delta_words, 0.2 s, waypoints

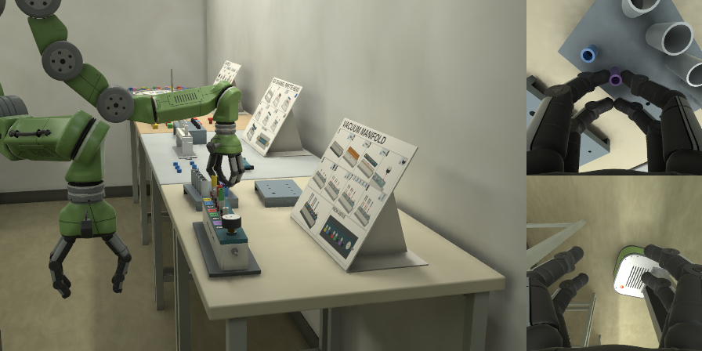R -292 450 1075, 0 100 0, -97 0 -25, 68, tips 18 -42 146, 18 42 146, -18 42 146, -18 -42 147. L -107 480 1889, 0 100 0, -87 0 49, 9, tips 19 13 146, 18 -12 146, -18 -7 144, -18 7 144. Base. Camera 1384, 0 23 97, 100 0 0

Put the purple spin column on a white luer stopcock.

R right 0 open 1t500500500i500501500m500500500r500499500 L up 7 close 9t500492497i500509496m500504498r500496498 B500500500
